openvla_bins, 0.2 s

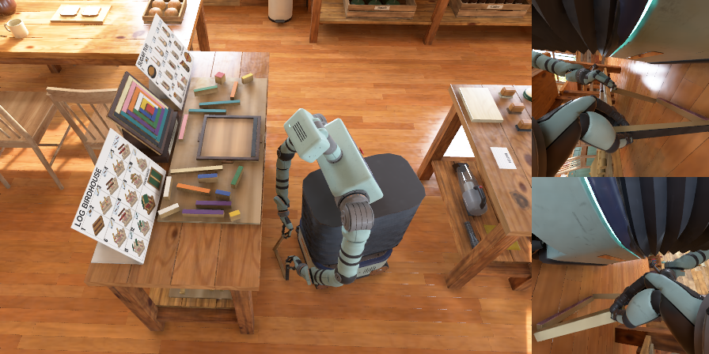R 104 325 2060, -31 82 48, 65 55 -53, 0, tips 9 33 103, 17 36 101, 4 53 107. L 119 466 1942, -59 41 69, 7 88 -46, 7, tips 12 -29 104, 18 -48 105, 4 -50 105. Base. Camera 2048, -1 -60 -80

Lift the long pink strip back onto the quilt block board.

128 131 132 132 127 129 0 128 128 128 128 128 128 128 128 128 128 130 132 125 127 127 0 128 128 128 128 128 128 128 128 128 128 128 128
